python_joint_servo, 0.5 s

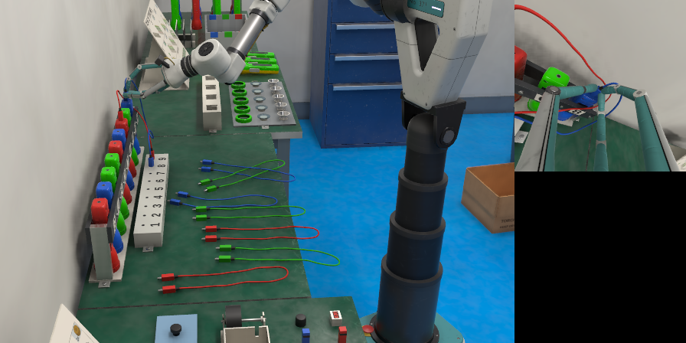R joints 42 89 -84 106 -11 -53 -164, 555 -671 201, 70 -58 -42, -52 -82 25, 5, tips 0 -12 198, 3 6 197, -5 6 198. Torso joints 448. Base. Camera 1041 1111 863, -41 -79 -45, -89 46 0
arm.servo_j([0.740, 1.548, -1.468, 1.848, -0.195, -0.932, -2.860])
arm.gripper.move(0.005)
arm.move_thumb(0.000, -0.012, 0.198)
arm.move_index(0.003, 0.006, 0.197)
arm.move_middle(-0.005, 0.006, 0.198)
torso.move(0.448)
base.move(0.000, 0.000, 0.000)

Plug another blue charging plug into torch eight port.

arm.servo_j([0.741, 1.552, -1.468, 1.857, -0.182, -0.933, -2.872])
arm.gripper.move(0.026)
arm.move_thumb(0.000, -0.018, 0.200)
arm.move_index(0.019, 0.010, 0.200)
arm.move_middle(-0.016, 0.009, 0.200)
